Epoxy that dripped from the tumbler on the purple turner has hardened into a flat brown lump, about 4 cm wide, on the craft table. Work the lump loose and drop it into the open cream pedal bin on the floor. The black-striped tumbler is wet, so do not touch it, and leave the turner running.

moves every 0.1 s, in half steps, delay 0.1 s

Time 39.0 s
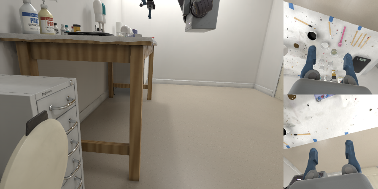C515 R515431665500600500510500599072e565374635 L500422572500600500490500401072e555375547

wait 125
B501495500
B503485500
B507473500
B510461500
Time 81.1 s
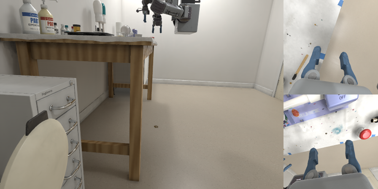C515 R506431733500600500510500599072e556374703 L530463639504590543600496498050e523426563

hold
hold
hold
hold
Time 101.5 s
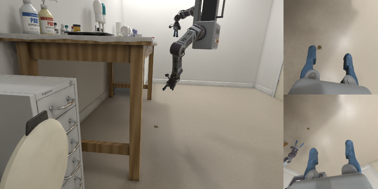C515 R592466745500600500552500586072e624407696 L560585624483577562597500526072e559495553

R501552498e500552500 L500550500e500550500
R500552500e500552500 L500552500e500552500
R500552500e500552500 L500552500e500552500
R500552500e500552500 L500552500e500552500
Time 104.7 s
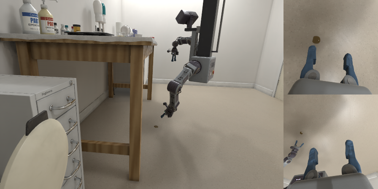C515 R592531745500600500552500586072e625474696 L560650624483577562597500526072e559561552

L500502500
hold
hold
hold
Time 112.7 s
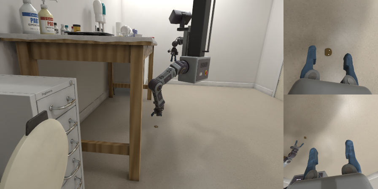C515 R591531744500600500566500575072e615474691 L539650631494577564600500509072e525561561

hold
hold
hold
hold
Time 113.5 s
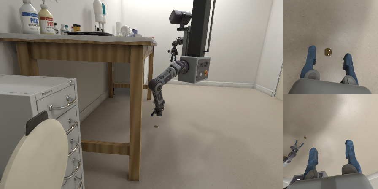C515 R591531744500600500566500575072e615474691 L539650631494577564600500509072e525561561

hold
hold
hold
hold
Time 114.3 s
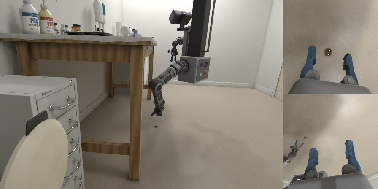C515 R591531744500600500566500575072e615474691 L539650631494577564600500509072e525561561

hold
hold
hold
hold
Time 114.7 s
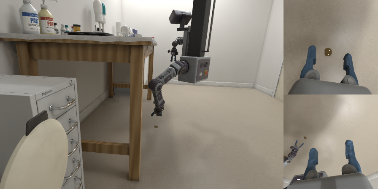C515 R591531744500600500566500575072e615474691 L539650631494577564600500509072e525561561

hold
hold
hold
hold
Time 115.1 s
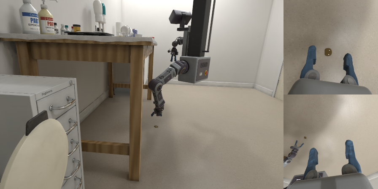C515 R591531744500600500566500575072e615474691 L539650631494577564600500509072e525561561

hold
hold
hold
hold
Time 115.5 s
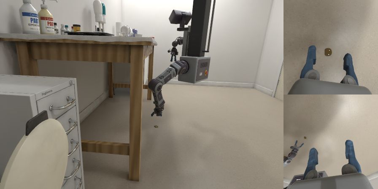C515 R591531744500600500566500575072e615474691 L539650631494577564600500509072e525561561

hold
hold
hold
hold
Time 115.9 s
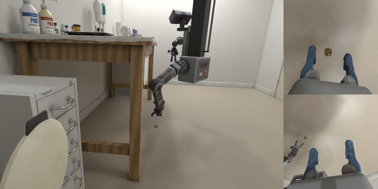C515 R591531744500600500566500575072e615474691 L539650631494577564600500509072e525561561

hold
hold
hold
hold
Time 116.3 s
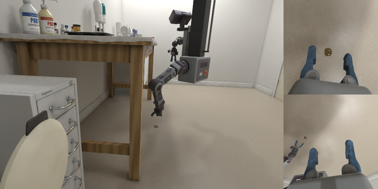C515 R591531744500600500566500575072e615474691 L539650631494577564600500509072e525561561

hold
hold
L501516503502496501482
L502532505506492501500
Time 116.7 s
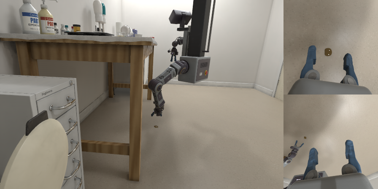C515 R591531744500600500566500575072e615474691 L539650631494576564600500509072e525561561

L504558511510484502500
L505574513512480503500
L506588516514476504500
L506590516514474504500
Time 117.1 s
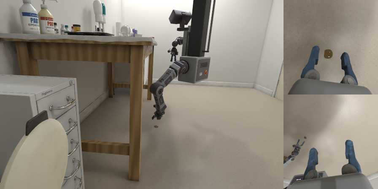C515 R591531744500600500566500575072e615474691 L539660633488573568598500517054e528569565

L505580513512476503500
L505566509510482502500
L503548503
L500534500
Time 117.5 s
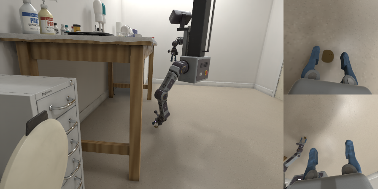C515 R591531744500600500566500575072e615474691 L540674635479567571596499529054e539582573

L498524499
L498520499499498502500
L500516500
L502514501
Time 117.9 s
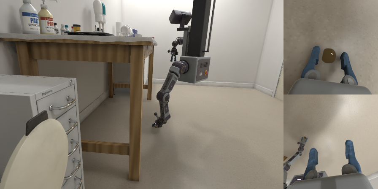C515 R591531744500600500566500575072e615474691 L540678635477567571595500531054e543586576

hold
hold
hold
hold
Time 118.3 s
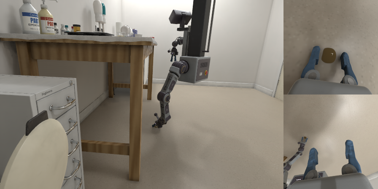C515 R591531744500600500566500575072e615474691 L540679636477567571595500531054e545587577

hold
hold
hold
hold
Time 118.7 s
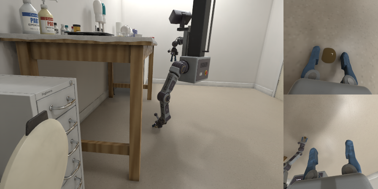C515 R591531744500600500566500575072e615474691 L540679636477567571595500531054e545587577

L500504500498500499490
L500504500498500499490
L500504500500500500490
hold
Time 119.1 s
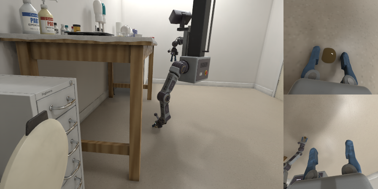C515 R591531744500600500566500575072e615474691 L540679635477567571595500531052e545587577

L500504500500500500490
L500504500498500499490
L500504500498500499490
L502504501500500500460
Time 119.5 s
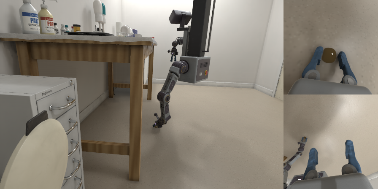C515 R591531744500600500566500575072e615474691 L539679635477567571595500531037e545587577

hold
hold
hold
L502500501500500500500
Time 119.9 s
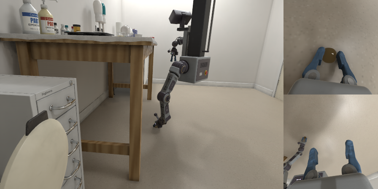C515 R591531744500600500566500575072e615474691 L539679635476566571595500532031e545587577

hold
hold
hold
hold
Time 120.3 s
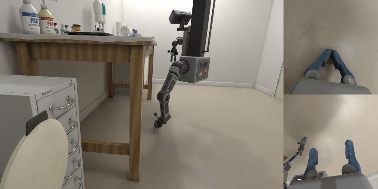C515 R591531744500600500566500575072e615474691 L538678635476566571595500532000e545587577

hold
hold
L513514500497502497500
L516520499
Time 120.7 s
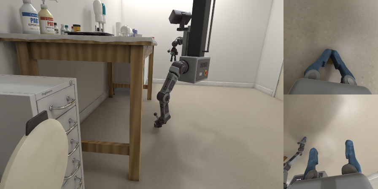C515 R591531744500600500566500575072e615474691 L538678635476566572595500532000e545587577

L516522499495504496500
hold
L516522499495502497500
L509502500500500500500
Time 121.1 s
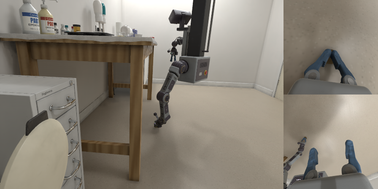C515 R590531744500600500566500575072e615474691 L538678635477566572595500531000e545587577

hold
hold
hold
hold
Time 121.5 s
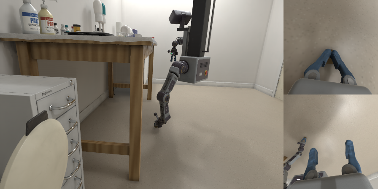C515 R591531744500600500566500575072e615474691 L539678635476565572595500532000e544587577

hold
hold
hold
hold
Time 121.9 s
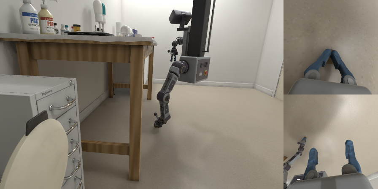C515 R591531744500600500566500575072e615474691 L539678635476565572595500532000e544587577

hold
hold
hold
hold
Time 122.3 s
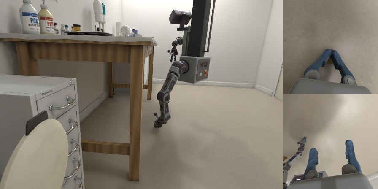C515 R591531744500600500566500575072e615474691 L539678636476565572595500532000e544587577

hold
hold
hold
hold
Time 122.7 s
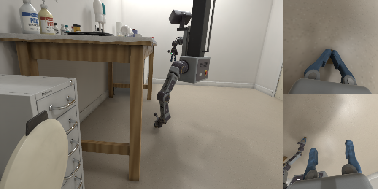C515 R591531744500600500566500575072e615474691 L539678636476565572595500532000e544587577

hold
hold
hold
hold
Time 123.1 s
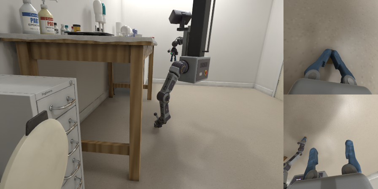C515 R591531744500600500566500575072e615474691 L539678636476565572595500532000e544587577

hold
hold
hold
hold
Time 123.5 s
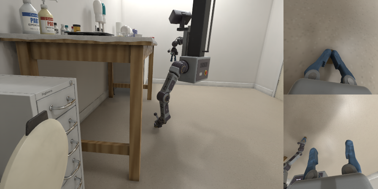C515 R591531744500600500566500575072e615474691 L539678636476565572595500532000e544587577

hold
hold
hold
hold
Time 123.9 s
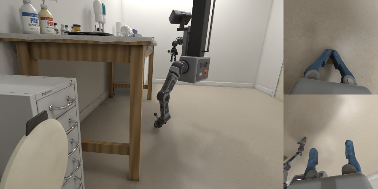C515 R591531744500600500566500575072e615474691 L539678636476565572595500532000e544587577

hold
hold
hold
hold
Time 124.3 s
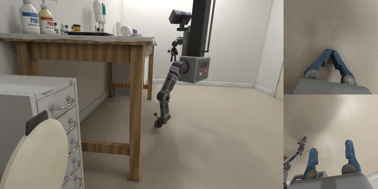C515 R591531744500600500566500575072e615474691 L539678636476565572595500532000e544587577

hold
hold
hold
hold
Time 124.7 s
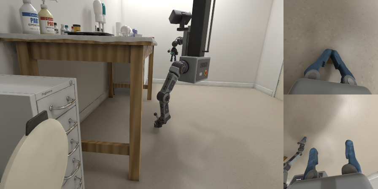C515 R591531744500600500566500575072e615474691 L539678636476565572595500532000e544587577

hold
hold
hold
hold
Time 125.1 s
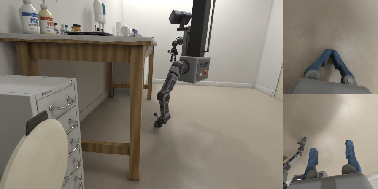C515 R591531744500600500566500575072e615474691 L539678636476565572595500532000e544587577

hold
hold
hold
hold
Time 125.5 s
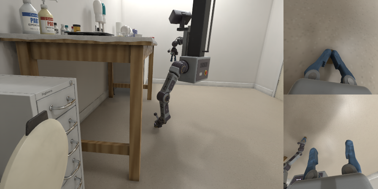C515 R591531744500600500566500575072e615474691 L539678636476565572595500532000e544587577

hold
hold
hold
hold
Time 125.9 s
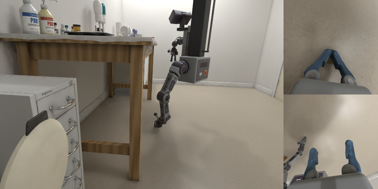C515 R591531744500600500566500575072e615474691 L539678636476565572595500532000e544587577

hold
hold
hold
hold
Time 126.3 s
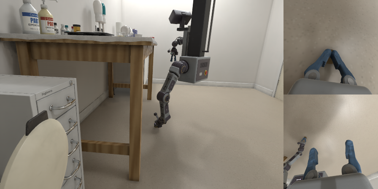C515 R591531744500600500566500575072e615474691 L539678636476565572595500532000e544587577

hold
hold
L508500502
hold
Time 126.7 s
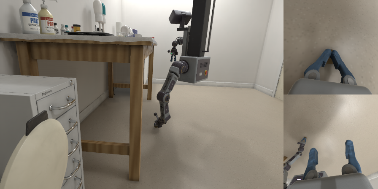C515 R591531744500600500566500575072e615474691 L539678636476565572595500532000e544587577

L506496501
L504494500
L503492499
hold
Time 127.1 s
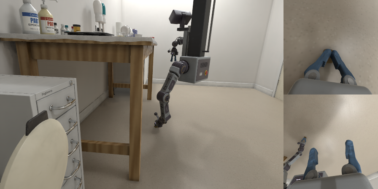C515 R591531744500600500566500575072e615474691 L540677636477566572595500531000e544586576

hold
hold
hold
hold
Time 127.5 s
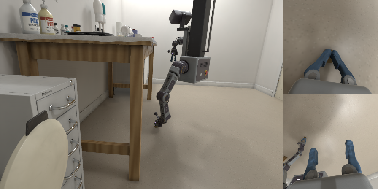C515 R591531744500600500566500575072e615474691 L540677635477566572595500531000e543586576

hold
L496488500
L494478499502500501500
L494474499
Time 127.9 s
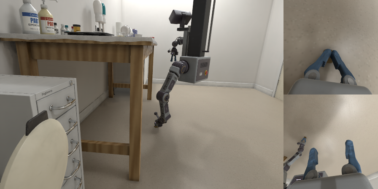C515 R591531744500600500566500575072e615474691 L539676636477566572595500531000e543586575

L496480500
hold
hold
hold
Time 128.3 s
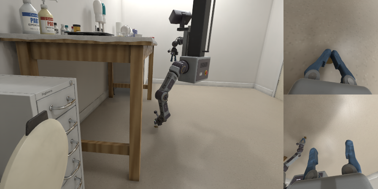C515 R591531744500600500566500575072e615474691 L539673635476565572595500531000e540583573

hold
hold
hold
hold
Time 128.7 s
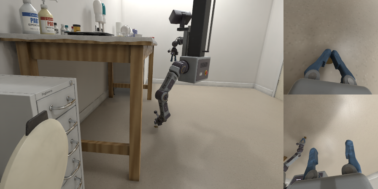C515 R591531744500600500566500575072e615474691 L539673636476565572595500531000e540583573

hold
hold
hold
hold
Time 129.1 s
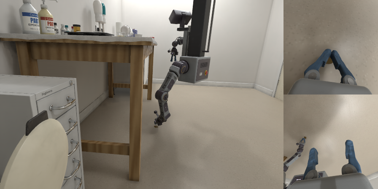C515 R591531744500600500566500575072e615474691 L539673636476565572595500531000e540583573

hold
hold
hold
hold
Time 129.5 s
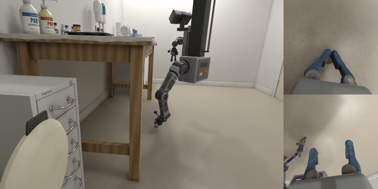C515 R591531744500600500566500575072e615474691 L539673636476565572595500531000e540583574

hold
hold
hold
hold
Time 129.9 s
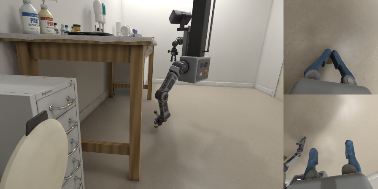C515 R591531744500600500566500575072e615474691 L539673636476565572595500531000e540583574

hold
hold
hold
hold
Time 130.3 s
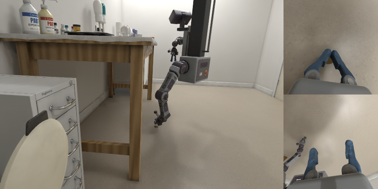C515 R591531744500600500566500575072e615474691 L539673636476565572595500531000e540583574

hold
hold
hold
hold
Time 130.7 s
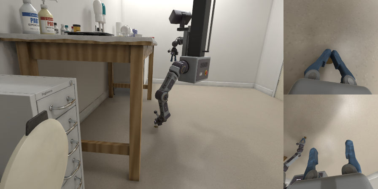C515 R591531744500600500566500575072e615474691 L539673636476565572595500531000e540583574

hold
hold
hold
hold
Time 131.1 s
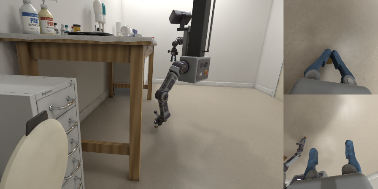C515 R591531744500600500566500575072e615474691 L539673636476565572595500531000e540583574

hold
hold
hold
hold
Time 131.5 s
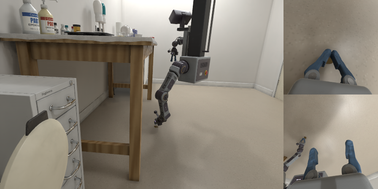C515 R591531744500600500566500575072e615474691 L539673636476565572595500531000e540583574

hold
hold
hold
hold
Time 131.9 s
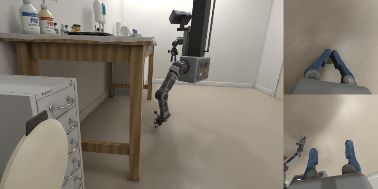C515 R591531744500600500566500575072e615474691 L539673636476565572595500531000e540583574

hold
hold
hold
hold
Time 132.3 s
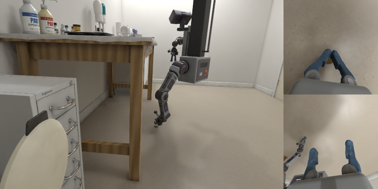C515 R591531744500600500566500575072e615474691 L539673636476565572595500531000e540583574

hold
hold
hold
hold
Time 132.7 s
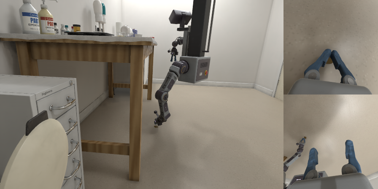C515 R591531744500600500566500575072e615474691 L539673636476565572595500531000e540583574

hold
hold
hold
hold
